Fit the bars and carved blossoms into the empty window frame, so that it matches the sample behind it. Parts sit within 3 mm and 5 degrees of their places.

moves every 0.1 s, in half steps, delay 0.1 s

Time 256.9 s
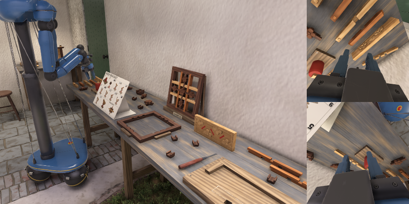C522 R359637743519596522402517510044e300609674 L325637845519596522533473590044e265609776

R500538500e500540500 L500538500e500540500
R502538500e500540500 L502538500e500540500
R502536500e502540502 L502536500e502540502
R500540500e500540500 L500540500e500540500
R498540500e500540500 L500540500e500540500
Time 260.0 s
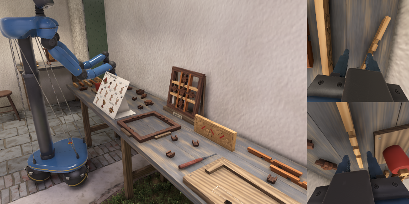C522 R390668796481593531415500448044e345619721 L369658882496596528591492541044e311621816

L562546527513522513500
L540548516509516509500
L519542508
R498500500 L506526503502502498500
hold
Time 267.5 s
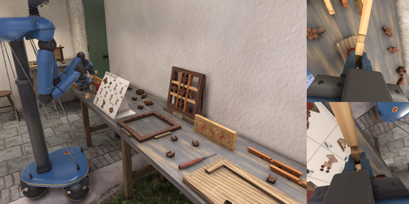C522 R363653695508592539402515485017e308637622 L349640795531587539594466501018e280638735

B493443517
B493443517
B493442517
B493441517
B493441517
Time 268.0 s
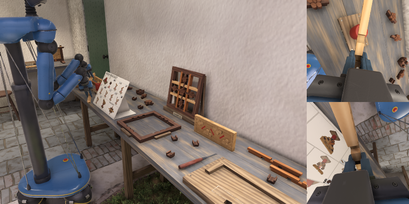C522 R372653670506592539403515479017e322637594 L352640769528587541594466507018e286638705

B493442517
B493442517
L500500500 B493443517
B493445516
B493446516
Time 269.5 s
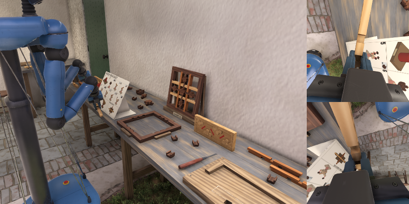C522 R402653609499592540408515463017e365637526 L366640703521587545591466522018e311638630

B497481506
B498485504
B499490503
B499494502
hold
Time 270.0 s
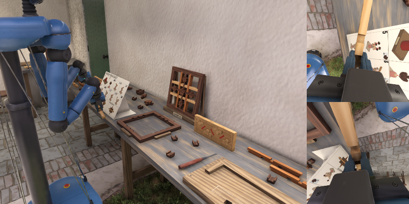C522 R406653602498592540409515461017e371637518 L368640695520587545591466524018e315638621

B500497501
B500493502
B500486504
B499481505
B499476506
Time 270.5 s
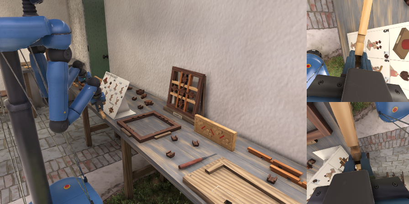C522 R407653601498592539409515461017e373637515 L369641694520587545591466525018e317638618

B499472508
B499468510
B499465511
B499461511
B499457513
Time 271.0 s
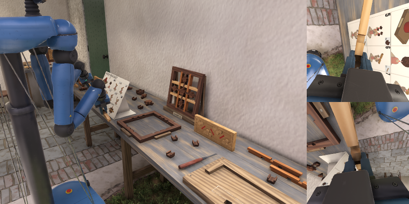C522 R416653590497592540411515458017e385637504 L375640682519587546590466528018e325638605

B499453514
B499450515
B499447515
B499445516
B499443517
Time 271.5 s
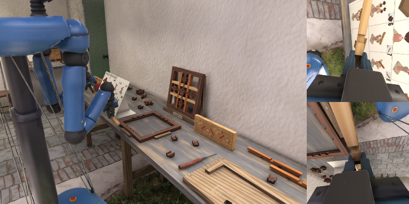C522 R431653574495592540413515453017e404637486 L385640663516587547588466533018e339638584

B499442518
B499440518
B499439518
B498438518
B498439518
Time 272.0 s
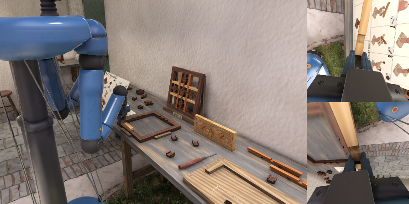C522 R451653555492592539416515447017e430637466 L398640641513587548586466538018e358638559

B499440518
B499440518
B499441518
B499442517
B499444516
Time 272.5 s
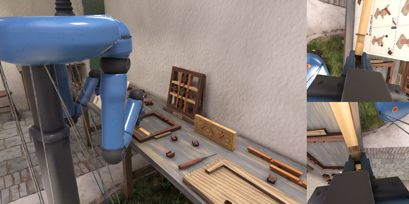C522 R472653537489592538420515442017e457637447 L414640620509587549583466544018e379638535

B499446516
B499449515
B499452514
B499456513
B499460512
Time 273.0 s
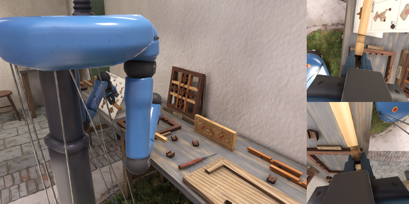C522 R492653523487592538424515437017e483637432 L429640602506587549580466549018e400638515

B499463511
B499467510
B499471509
B499476507
B499480506
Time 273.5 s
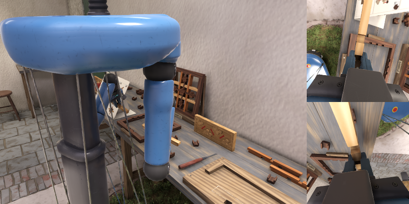C522 R506653514485592537427515434017e500637423 L439640590504587550578466552018e414638503

B499485504
B500490503
hold
hold
hold
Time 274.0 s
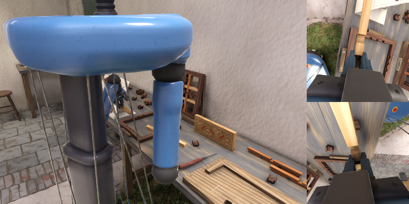C522 R511653511485592537428515433017e506637420 L444640586504587550577466554018e419638498

hold
hold
hold
R492504524500502500500
R479508553499504501500
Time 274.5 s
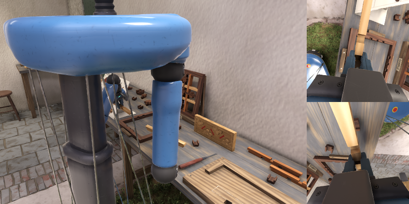C522 R510653511485592537428515433017e506637420 L443640586504587549577466554018e419638498

R469512577499506501500
R464516593499508501500
R461516598499508504500
R460514600499506504500
R458512598498506504500
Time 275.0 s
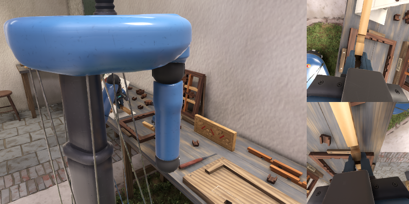C522 R502657532486592536423513437017e510639440 L443640586504587549577466554018e419638498

R460510597499506504500
R461510598497506506500
R458510598497506506500
R457508600497504506500
R458508598497504506500
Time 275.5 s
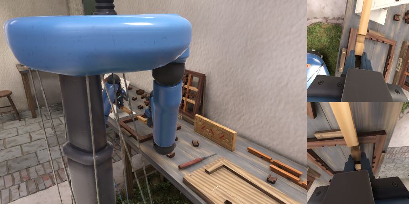C522 R491660559484593534420507441017e507635465 L443640586504587550577466554018e419638498

R460510597498504507500
R461514593498504507500
R464524584499504504500
R470534570499504504500
R482540545
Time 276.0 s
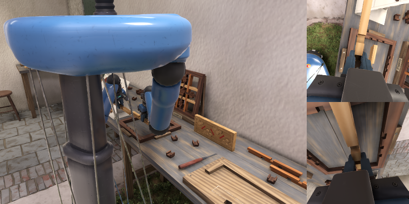C522 R480665585480593531417501444017e502623489 L443640586504587549577466554018e419638498

R493538521
R500524506501500501500
hold
R501502499
hold
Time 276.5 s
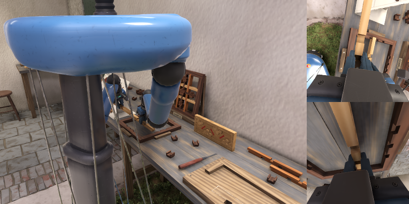C522 R477672592479593531417500445017e501619494 L443640586504587549577466554018e419638498

hold
R501504499
R504510499
R504516499
R501518499
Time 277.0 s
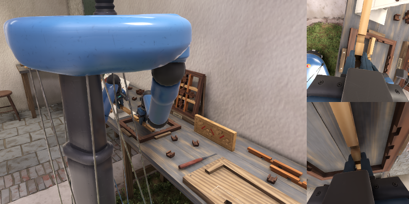C522 R477674591479593531417500445017e502619494 L443640586504587549577466554018e419638498

R500518497
R500516500
R500510500
R500504500
R497502503500500500500
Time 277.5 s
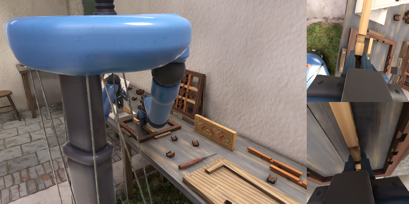C522 R478678591479593531417500445017e502619494 L443640586504587549577466554018e419638498

R497502506
R499504504
R499506501
R501510499
R501510499
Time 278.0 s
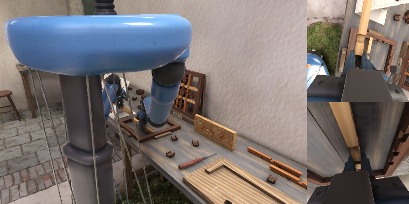C522 R477679592479593531417500445017e501619495 L443640586504587549577466554018e419638498

R501508499
hold
hold
R500500500500500500500
hold
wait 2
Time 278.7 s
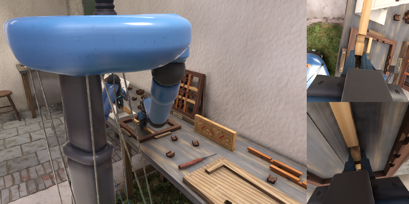C522 R477681592479592532417500445017e501619494 L443640586504587549577466554018e419638498

R500500500500500500511
hold
hold
hold
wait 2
R500496500
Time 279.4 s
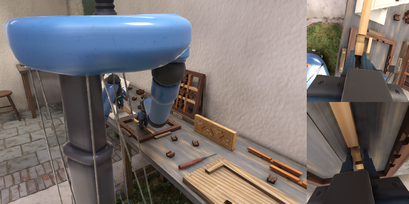C522 R477681592479592532417500445028e502619495 L443640586504587549577466554018e419638498

R501478499499500499500
R501452496
R514432486499500499500
R533424468500500497516
R556440449500500494500
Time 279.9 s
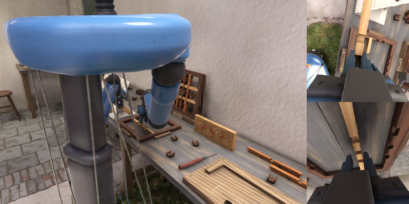C522 R480669590480593531417500445028e502620493 L443640586504587549577466554018e419638498

R576466432500500494500 L501498499
R585484427500500494500 L518506505499500504500
R586492425500500494500 L542518515496500507500
R585496427499500493500 L566528523493500510500
R588498427499502493500 L583536529491502511500
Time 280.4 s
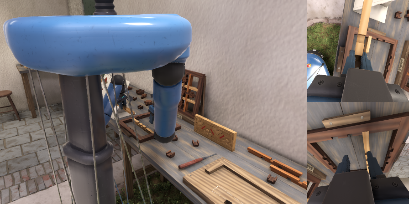C522 R500662571485593532417506445044e509630478 L449643588500588547578470554018e420638501

R588498427499502493500 L590540530490502513500
R586496425502500493500 L591540532491502514500
R585496424502500493500 L590538530491502514500
R585496424499500493500 L591538529490502513500
R585496427499500493500 L589538529490502513500
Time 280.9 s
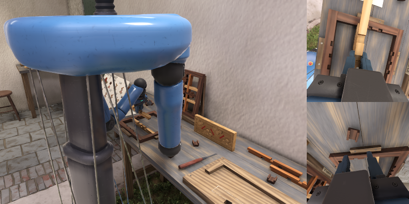C522 R524660551491594533417511445044e514636461 L474654597489591539582487556018e434635516

R585496427500500492500 L584542530491500511500
R586496425500500492500 L574548526493500510500
R586494425499502493500 L562554521494502508500
R585494424500502494500 L539552512497502506500
R585494424502500493500 L518546507499500501500
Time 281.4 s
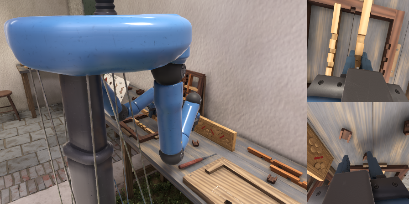C522 R549659529497594533418517446044e514638447 L495669604478592532583500555018e451625529

R586496425500500492500 L506528503
R588496430497502491500 L500508500
R592498434493502493500
R597500437490502493500
R603502443489504491500
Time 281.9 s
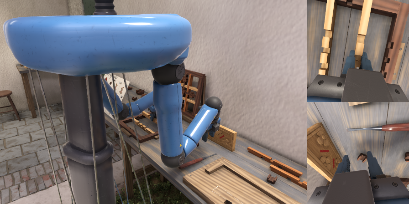C522 R571658511503595531418521446044e516638445 L495673604479592532583500556018e452624529

R604504447485504493500
R608506454480504491500
R611506460476504492500
R612508467473504492500
R614510474470504492500 L500500500
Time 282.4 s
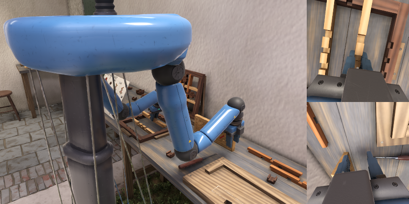C522 R600659498510598515418517445044e530635451 L495673604479592532583500556018e452624529

R614510477469504491500
R615510478468504489500
R614510480466502491500
R609512481468502492500
R601522484470502492500
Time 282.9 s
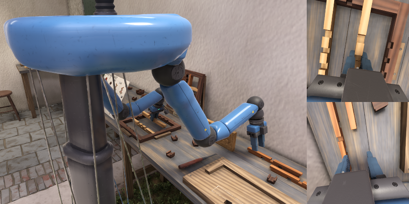C522 R630662492517597485417506445044e551626462 L495673604479592532583500556018e452624529

R591532485475500491500
R561538489483498494500
R531540495492500497500
R511528497497500497500
R503510500
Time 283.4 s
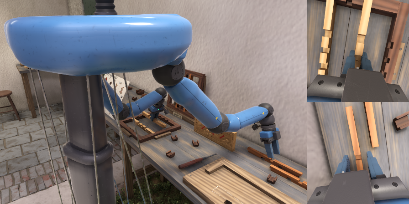C522 R647672489520593469417499445044e565613469 L496673604479592532583500556018e452624529

hold
hold
hold
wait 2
L497498500
hold
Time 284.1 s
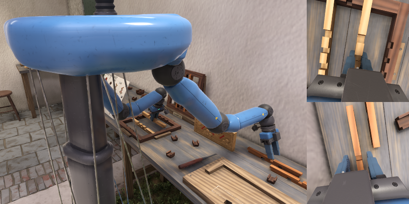C522 R647673490521593469417500444044e565613469 L495673604479592532583500556018e452624529

hold
hold
R500514500 L503502500
R500528500 L506506500
R500532500 L504512499
R500528500500498500460 L501518499
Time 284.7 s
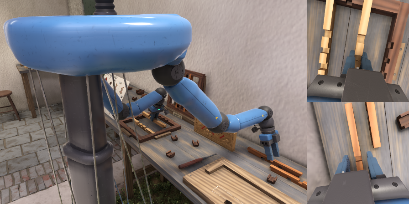C522 R647676490521593469417500444044e565613469 L496673604479592532583500556018e452624529

R500518500500500500460 L499520499
R500508500500500500460 L499516499
R500502500 L499510499
L499506501
R500500500500500500468 L498502504
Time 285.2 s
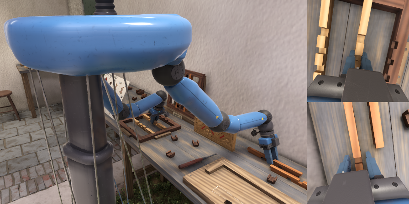C522 R647680490521593469417500444025e566612470 L496678604479592532583500556018e452624529

L497500506
L499502504
L497506503
L499512501
L499514499
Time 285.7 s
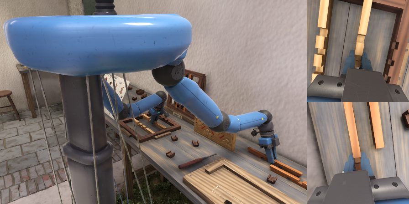C522 R647680489521593469417500444017e566612470 L496679605479592532583500556018e452624529

L500508500
hold
L500502500
hold
hold
hold
R499500501
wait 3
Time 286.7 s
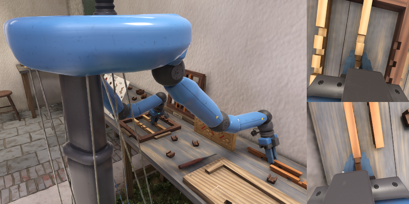C522 R647680490521593469417500444018e566612470 L496680605478592532583500556018e452624529

R499474499 L500502500499500501511
R496446499
R485428493503494497500
R466422485504488496500
R447434473507482496500
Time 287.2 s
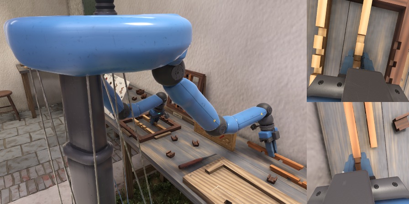C522 R645669489523593471419502441018e562616468 L496681605478592532583501556028e452624529

R430454465510474496500
R417468460513470496500
R410474464513468496500
R403480474513466496500 L499484499
R397482485511466497500 L500458500
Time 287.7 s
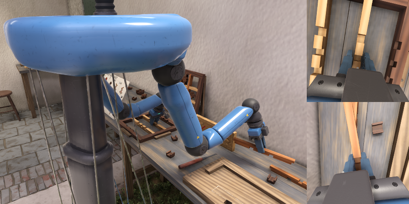C522 R624657480533594489438513423018e541632455 L496680605478592532583501556029e452624529

R395484501511468497500 L487436496499498496500
R394488516511470500500 L466424488499492490538
R396492530508472500500 L440440478499486484500
R400496546507474499500 L417466471496482479500
R407500559507478499500 L404488467496480476500
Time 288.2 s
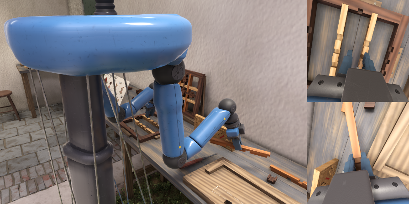C522 R596654484535593508462522410018e517638443 L486665601484594530579494561030e446628526

R411502566504480499500 L400498465499478476500
R414502572504482499500 L400502465500478477500
R416504575504484499500 L403500465499478479500
R418504573504484499500 L403500465502476482500
R418504573503482500500 L402500467502474484500
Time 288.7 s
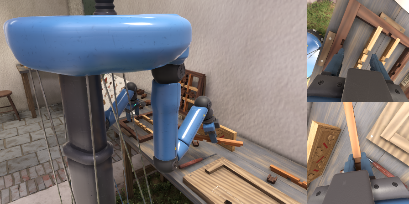C522 R572654502535592518478526406018e508639437 L460664592500596527561478576067e427636512

R416504575503482500500 L400500465502472487500
R415504576504484499500 L400500465500472489500
R416504575504484499500 L400502465500470492500
R416502575503484500500 L400502465500468494500
R415504576503482500500 L410500467500472497500
